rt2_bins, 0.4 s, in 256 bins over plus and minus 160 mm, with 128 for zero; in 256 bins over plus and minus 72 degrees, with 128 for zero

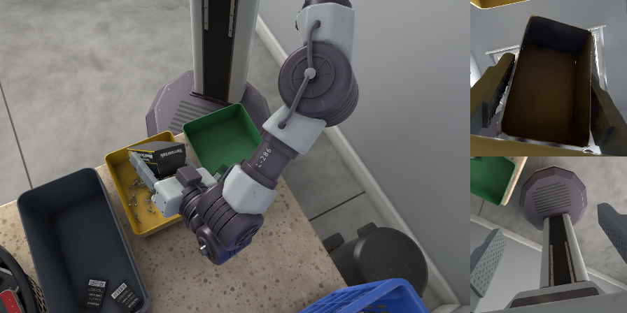R 307 -39 398, 0 0 -100, 0 -100 0, 104. L 486 43 142, -53 -82 -22, 69 -57 45, 71. Camera 727 240 774, -42 -6 -91, -30 95 8

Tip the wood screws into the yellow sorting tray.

0 128 128 128 128 128 128 0 137 130 141 127 155 137 94
